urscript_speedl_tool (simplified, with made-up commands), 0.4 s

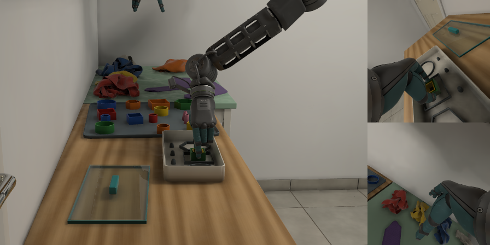R -147 98 2100, -1 100 -1, -99 -1 -11, 96, tips 15 -12 123, 21 106 124, 4 106 125, -13 107 122. L 47 415 1195, 1 100 0, -6 0 100, 21, tips 15 -21 124, 15 -68 125, 7 -45 63, -10 -43 56. Base. Camera 447, 1 27 96, 100 -2 0

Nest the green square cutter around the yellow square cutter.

right: speedl(in_tool([0.000, 0.000, 0.000, 0.00, 0.00, 0.00]), a=5)
right: rq_move(0)
right: set_thumb([0.000, 0.000, 0.000])
right: set_index([0.000, 0.000, 0.000])
right: set_middle([0.000, 0.000, 0.000])
right: set_ring([0.000, 0.000, 0.000])
left: speedl(in_tool([0.000, 0.000, -0.009, 0.00, 0.00, 0.00]), a=5)
left: rq_move(141)
left: set_thumb([-0.002, 0.073, 0.004])
left: set_index([-0.003, -0.079, 0.005])
left: set_middle([0.000, 0.003, 0.013])
left: set_ring([0.000, 0.006, 0.013])
set_base([0.000, 0.000, 0.000])
